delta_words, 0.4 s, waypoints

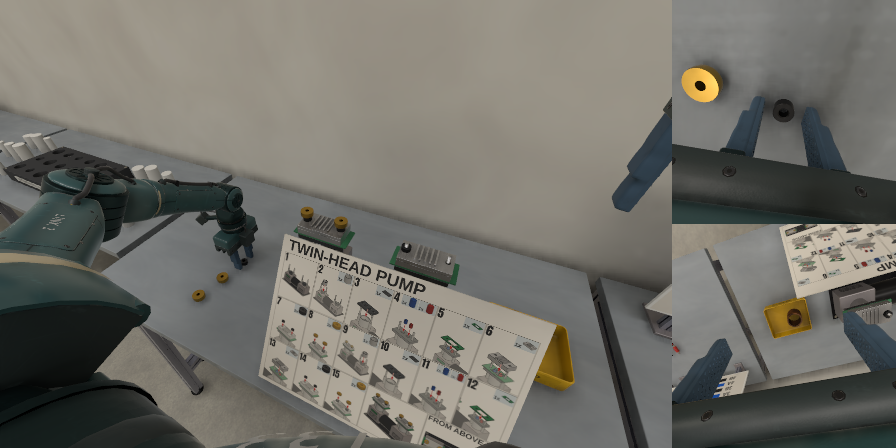R 294 134 170, 0 100 0, -88 0 48, 110. L -257 595 554, -1 100 0, 43 1 90, 38. Base. Head 29 40. Camera 611, 0 64 76, 100 0 0

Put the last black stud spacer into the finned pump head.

R right 0 L down 3 tipaway 0 close 38 B500500500
